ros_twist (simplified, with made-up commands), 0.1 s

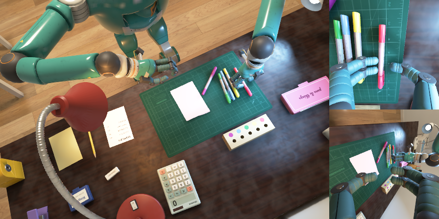R 502 -20 910, 15 73 -66, 13 65 75, 26, tips 0 -22 129, 12 21 130, -12 21 130. L 590 254 755, 0 -2 -100, 7 100 -2, 23, tips 0 20 130, 12 -19 131, -12 -20 131. Base. Camera 889 -132 1619, -37 5 -93, 41 90 -11

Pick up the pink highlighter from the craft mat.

right_twist: {linear: {x: 0.000, y: 0.000, z: 0.000}, angular: {x: 0.00, y: 0.00, z: 0.00}}
right_gripper: {position: 0.026}
right_thumb: {thumb_x: 0.000, thumb_y: 0.000, thumb_z: 0.000}
right_index: {index_x: 0.000, index_y: 0.000, index_z: 0.000}
right_middle: {middle_x: 0.000, middle_y: 0.000, middle_z: 0.000}
left_twist: {linear: {x: -0.062, y: -0.012, z: -0.005}, angular: {x: 0.00, y: 0.00, z: 0.00}}
left_gripper: {position: 0.022}
left_thumb: {thumb_x: 0.000, thumb_y: 0.000, thumb_z: 0.000}
left_index: {index_x: 0.000, index_y: 0.000, index_z: 0.000}
left_middle: {middle_x: 0.000, middle_y: 0.000, middle_z: 0.000}
cmd_vel: {linear: {x: 0.000, y: 0.000}, angular: {z: 0.00}}
